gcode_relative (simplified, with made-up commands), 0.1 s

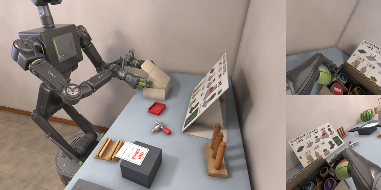R 600 51 108, 75 49 -44, 58 -81 8, 4, tips 17 38 124, 24 59 127, 6 54 125, -10 43 56, -22 42 51. L 598 216 108, 77 -45 -45, -54 -84 -9, 3, tips 17 -36 125, 25 -56 127, 6 -51 125, -10 -43 56, -22 -42 51. Base. Camera 895 -825 571, -31 80 -51, 94 33 -5

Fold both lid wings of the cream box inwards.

T1 G91 G1 X-0.2 Y-0.2 Z-0.9 A-0.1 B-0.2 C-0.1 S0.0
T2 G91 G1 X-0.3 Y0.0 Z-0.8 A0.0 B-0.2 C0.0 S0.0
T2 M100 (thumb) 1.2 -0.5 -0.4
T2 M100 (middle) -0.2 -0.9 0.5
